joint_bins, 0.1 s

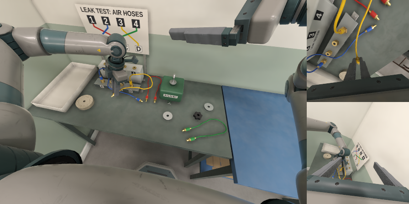R joints 76 26 -26 143 -110 87 19, 472 -4 1295, 51 81 -29, 83 -38 41, 128. L joints 93 49 -101 120 -90 97 29, 486 298 908, -13 24 -96, -68 -73 -9, 14. Torso joints 682. Camera 127 15 1397, 56 12 -82, 20 -98 0

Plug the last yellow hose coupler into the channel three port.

127 128 128 128 128 128 128 255 128 137 132 132 119 117 128 0 129
